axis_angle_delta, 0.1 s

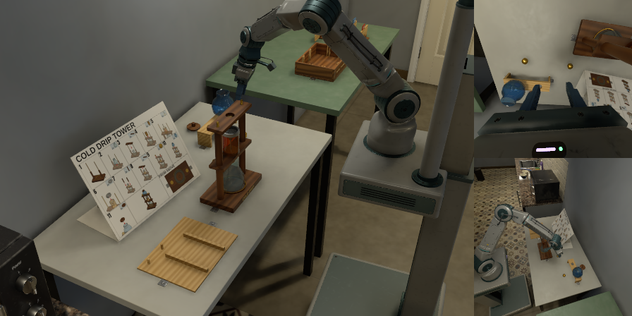R 602 -44 260, 20 5 -98, -13 99 3, 52. Base. Camera -68 1550 1167, 33 -76 -56, -92 -39 -1

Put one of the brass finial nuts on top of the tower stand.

position: 1.1 -3.4 -4.5; rotation: -0.16 0.47 -0.87 8.5
base: 0.0 0.0 0.0
